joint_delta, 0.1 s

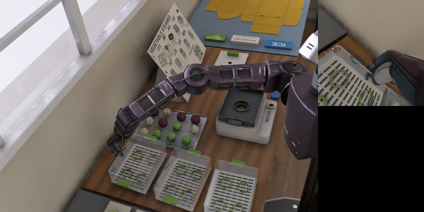R joints 97 13 -119 42 91 -63 63, 684 -146 78, -16 9 -98, 85 -49 -18, 0, tips 13 34 104, 20 44 105, 5 44 105, -8 34 49, -18 34 44. Torso joints 629. Base. Camera 521 703 1057, 0 -74 -67, -98 12 -13

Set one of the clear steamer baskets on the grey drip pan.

R549511499527521465495500t505532480i496485492m499484490r500500500l500501499 B500500500
